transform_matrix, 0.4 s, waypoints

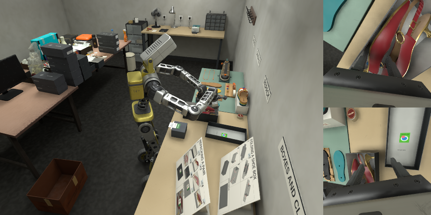R 552 -205 179, 32 9 -94, -27 -95 -18, 75. L 494 -23 71, 2 4 -100, -6 -100 -4, 51. Base. Camera -133 -1363 1141, 16 79 -59, 98 -21 -1
right matrix: 0.907 -0.270 0.323 0.552 -0.312 -0.946 0.086 -0.205 0.283 -0.179 -0.942 0.179; gripper: 0.075
left matrix: 0.998 -0.057 0.017 0.494 -0.058 -0.998 0.039 -0.023 0.014 -0.040 -0.999 0.071; gripper: 0.051
base: 0.000 0.000 0.000

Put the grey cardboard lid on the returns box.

right matrix: 0.907 -0.270 0.323 0.552 -0.312 -0.946 0.086 -0.206 0.283 -0.179 -0.942 0.178
left matrix: 0.998 -0.058 0.015 0.494 -0.058 -0.998 0.038 -0.022 0.013 -0.039 -0.999 0.137
